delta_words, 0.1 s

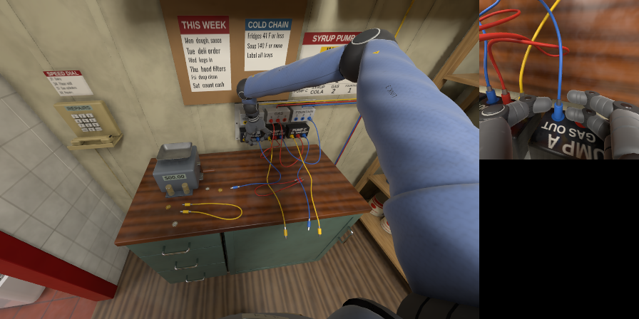R 117 570 827, 24 95 20, -96 26 -9, 22, tips 0 -23 159, 15 22 160, -15 22 160. Base. Camera 1602, 0 66 76, 100 0 0

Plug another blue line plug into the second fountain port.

R left 1 up 7 near 2 close 1t500500500i500499500m500499500 B500500500
